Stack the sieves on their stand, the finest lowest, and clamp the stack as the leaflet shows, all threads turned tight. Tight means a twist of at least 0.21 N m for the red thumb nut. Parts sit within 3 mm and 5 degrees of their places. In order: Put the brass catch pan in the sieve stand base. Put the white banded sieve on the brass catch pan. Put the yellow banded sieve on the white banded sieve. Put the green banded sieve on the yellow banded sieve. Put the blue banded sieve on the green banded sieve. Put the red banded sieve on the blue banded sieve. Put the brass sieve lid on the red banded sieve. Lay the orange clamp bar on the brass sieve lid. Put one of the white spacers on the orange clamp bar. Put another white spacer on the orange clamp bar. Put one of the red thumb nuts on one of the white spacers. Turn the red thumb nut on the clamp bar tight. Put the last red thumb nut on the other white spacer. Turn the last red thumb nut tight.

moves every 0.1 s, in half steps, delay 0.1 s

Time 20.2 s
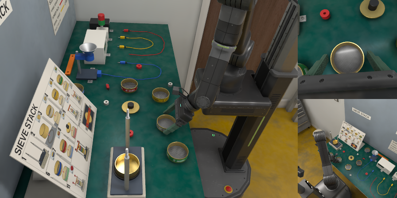C543 R531700421441581504506500600097e565558414

hold
R501500503500500500460
R501500503500500500490
R501500503500500500490
R501500503500500500490
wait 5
R499482502
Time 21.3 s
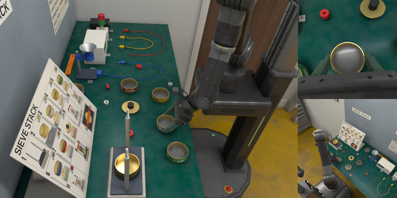C543 R531700421441581504506500600078e565558414

R500460500
R498438495
R495424487
R486422464498498499500
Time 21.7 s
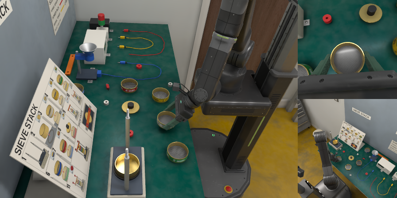C543 R531691420441581504506499600078e570547428

R478428440498494499500
R470448421500492500500
R466466410500492500500
R464478405500492500500
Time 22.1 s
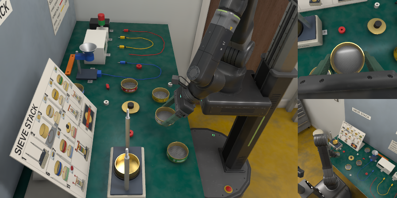C543 R525678407442581502502500600078e575542436

R464482402499492502500
R464486402497494501500
R464490405498496499500
R464490406500496500500
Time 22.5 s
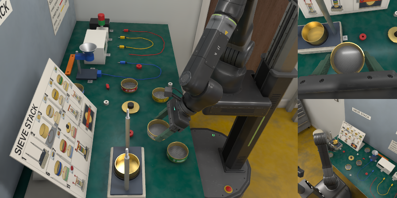C543 R518675388441581499498500600078e572545431

R461490407
R451494418
R441500433497500501500
R434504458
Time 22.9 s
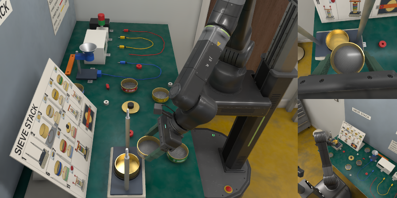C543 R507673366442581499496499600078e565553421

R435506477
R448504492
R465502498
R483500503
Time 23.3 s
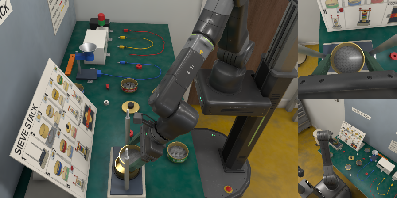C543 R495675362442581498497500600078e559558419

R495498502500502500500
hold
hold
R504498502
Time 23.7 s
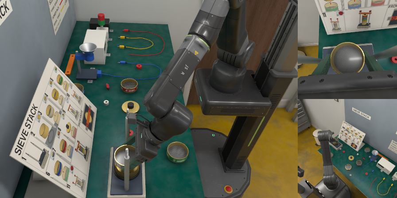C543 R493675362442581499497500600078e558558419

hold
R504498502
R504498502
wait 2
R501506503
R501516503
